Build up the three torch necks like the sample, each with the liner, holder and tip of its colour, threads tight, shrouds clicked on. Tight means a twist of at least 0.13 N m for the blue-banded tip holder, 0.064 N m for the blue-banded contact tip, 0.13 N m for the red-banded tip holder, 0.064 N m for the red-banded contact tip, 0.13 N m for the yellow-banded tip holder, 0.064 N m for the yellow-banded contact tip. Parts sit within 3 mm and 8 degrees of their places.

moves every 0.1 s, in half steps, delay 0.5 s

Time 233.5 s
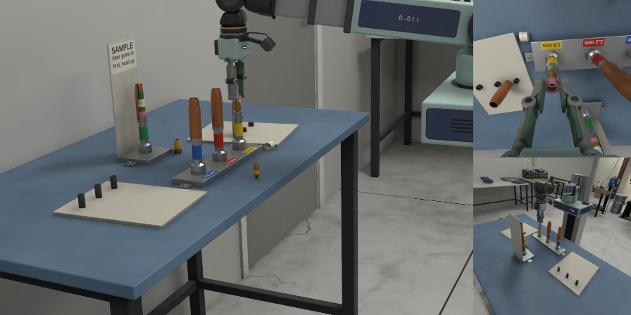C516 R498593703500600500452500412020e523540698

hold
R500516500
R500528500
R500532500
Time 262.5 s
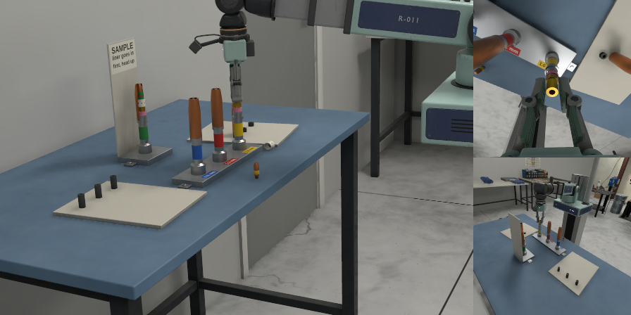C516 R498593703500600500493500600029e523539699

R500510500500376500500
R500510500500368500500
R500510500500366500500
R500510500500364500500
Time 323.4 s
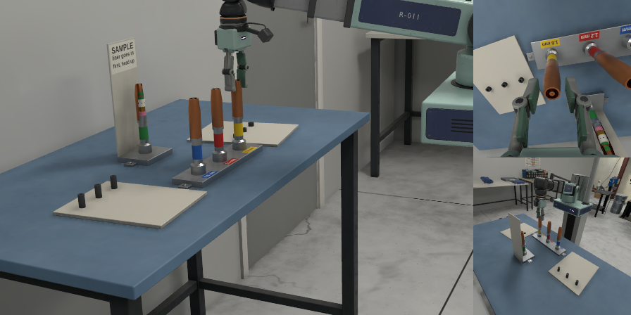C516 R498583703499600500443500418038e523529699

R584488486
R564496489
hold
hold
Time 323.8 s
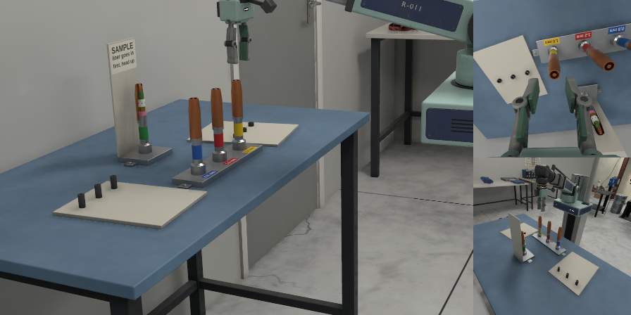C516 R504566702499600500443500418038e528517698

hold
hold
hold
hold
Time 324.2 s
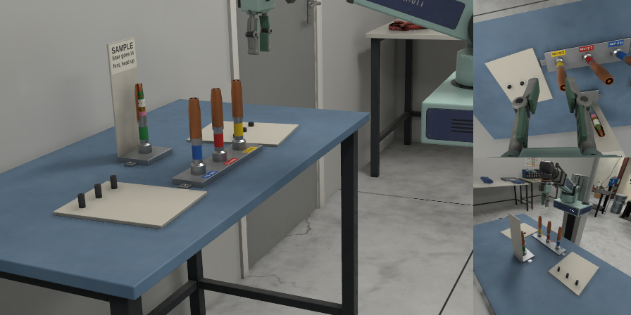C516 R515565700499600500443500418038e539517696

hold
hold
hold
hold
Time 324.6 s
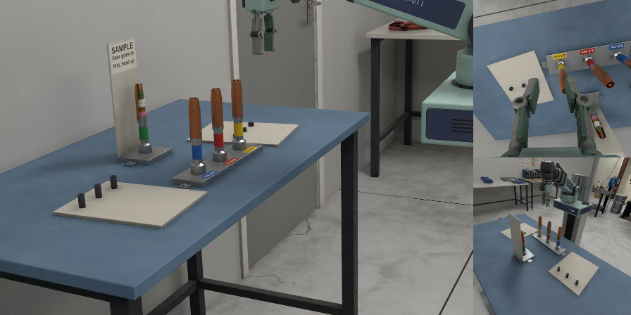C516 R516565700499600500443500418038e539517696

hold
hold
hold
hold
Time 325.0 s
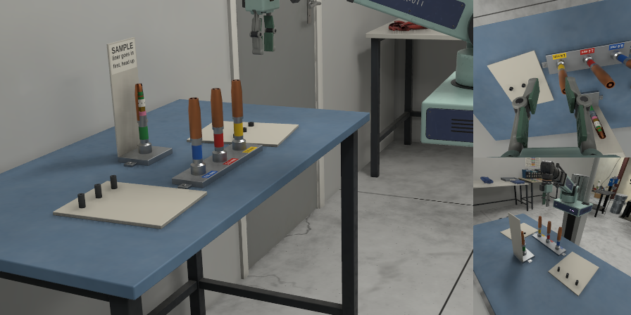C516 R516565700500600500443500418038e539517696

done
